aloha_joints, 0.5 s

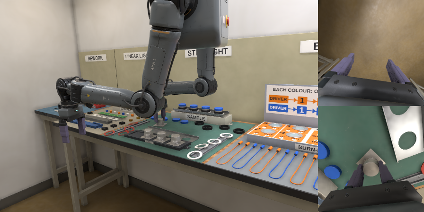R joints -6 -2 24 97 14 -91 -3, 353 -411 37, 0 0 -100, 58 82 0, 44. L joints 12 -3 -2 91 -11 -104 13, 500 199 132, 0 0 -100, 0 100 0, 94. Torso joints 569. Base. Camera -195 994 450, 36 -91 -21, -93 -35 -6
[0.218, -0.054, -0.031, 1.586, -0.196, -1.811, 0.232, 1.00, -0.103, -0.038, 0.424, 1.700, 0.236, -1.594, -0.046, 0.47, 0.569, 0.000, 0.000, 0.000]

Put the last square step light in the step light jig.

[0.218, -0.054, -0.030, 1.586, -0.196, -1.811, 0.232, 1.00, -0.142, 0.005, 0.226, 1.811, 0.319, -1.680, 0.158, 0.41, 0.569, 0.000, 0.000, 0.000]
